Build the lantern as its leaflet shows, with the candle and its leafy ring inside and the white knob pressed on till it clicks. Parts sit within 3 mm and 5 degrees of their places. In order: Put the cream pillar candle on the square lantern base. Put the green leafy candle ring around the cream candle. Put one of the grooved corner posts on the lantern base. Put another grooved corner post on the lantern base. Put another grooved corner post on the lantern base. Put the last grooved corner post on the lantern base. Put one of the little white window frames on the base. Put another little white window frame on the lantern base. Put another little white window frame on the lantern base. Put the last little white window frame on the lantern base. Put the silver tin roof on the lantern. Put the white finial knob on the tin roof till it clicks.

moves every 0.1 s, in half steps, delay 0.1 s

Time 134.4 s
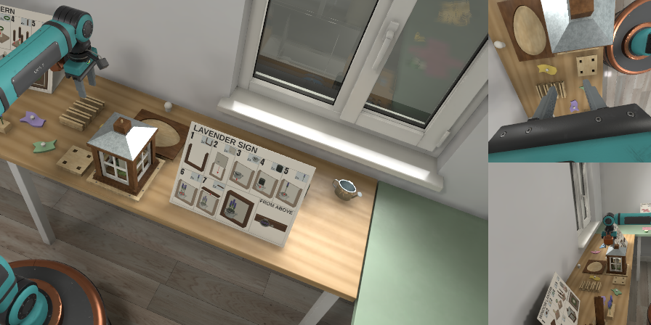C550 R414727498503600502476503403051

R591558602508466486500
R592558604508466485500
R592556602506466483500
R592558602505466484500
R593558603506468484500
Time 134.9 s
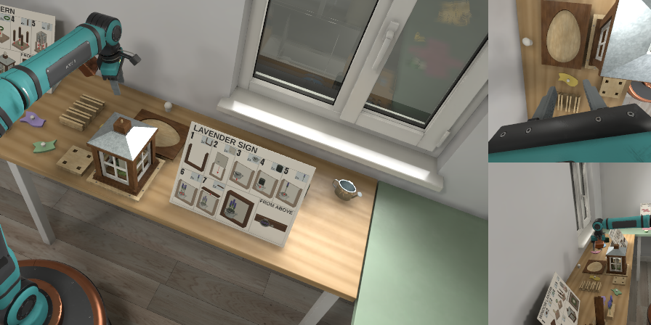C550 R433740520511599509501508400051

R591558604505468484500
R591556603506468483500
R591556602505466483500
R590558602504468482500
R585566598503470482500
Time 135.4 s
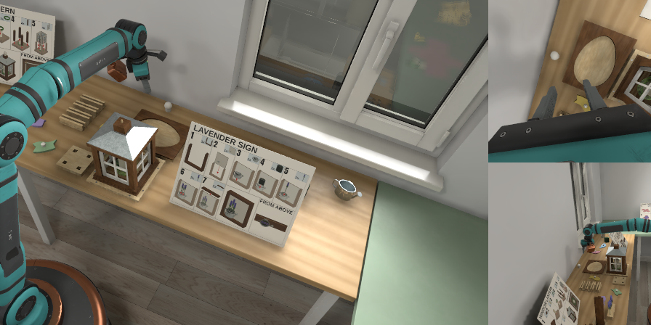C550 R453753542519597515526510404051

R577578586503474484500
R556588562502480488500
R534590538501488492500
R514576518
R502554505
